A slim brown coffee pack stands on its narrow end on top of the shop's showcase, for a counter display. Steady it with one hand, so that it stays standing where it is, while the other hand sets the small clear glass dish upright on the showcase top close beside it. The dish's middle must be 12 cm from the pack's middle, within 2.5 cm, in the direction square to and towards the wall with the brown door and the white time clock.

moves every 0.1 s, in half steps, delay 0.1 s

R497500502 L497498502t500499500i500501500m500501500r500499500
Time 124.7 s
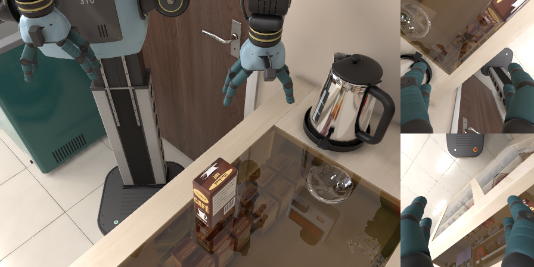C548 R425612396500600500600500502112t519434631i519566631m481566631r481434631e358547431 L526627391500600500400500498112t519566631i519434631m481434631r481566631e538575467

R503504501501506495500 L499500503t500488500i500512500m500512500r500488500
R511510498505514488500 L502504499501502497500
R521516497508524482500 L507510496500502496500t500489500i500511500m500511500r500489500
R527520494510530478500 L509512495499504494500t500489500i500511500m500511500r500489500
R531524494511534475500 L510514494498504492500t500489500i500511500m500511500r500489500
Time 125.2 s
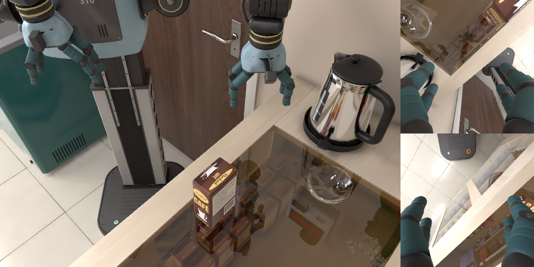C548 R427613395506600502600495495112t519434631i519566631m481566631r481434631e357548430 L527627391501600500400501499093t519554631i519445631m481445631r481555631e538575466

R533526493512536472500 L512516493498504492500t500489500i500511500m500511500r500489500
R534526494511536471500 L512516493498504492500t500489500i500511500m500511500r500489500
R532526495511536471500 L514518492499504491500t500489500i500511500m500511500r500489500
R533524493509536472500 L513518490499506491500t500489500i500511500m500511500r500489500
R533526493511536471500e498506492 L515520489499506491500t500488500i500511500m500511500r500489500
